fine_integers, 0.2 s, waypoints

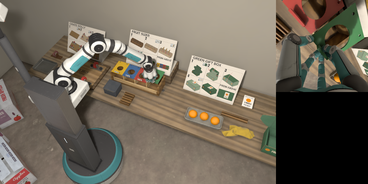R 501 -451 180, 20 0 -98, -1 -100 0, 36, tips 0 -49 147, 11 -4 147, 10 11 149, -10 10 148, -8 -5 147. Base. Camera -664 -1002 1653, 54 32 -78, 43 -90 -7
50071,-45051,17978,31229,-206,3204,3586,0,-4872,14700,1052,-402,14747,1043,1119,14864,-969,978,14833,-846,-469,14666,0,0,0

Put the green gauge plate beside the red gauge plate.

50145,-45102,17833,31242,-136,3161,2108,0,-4878,14702,-271,-95,14013,353,646,14470,-319,513,14496,597,-112,13771,-2,2,1
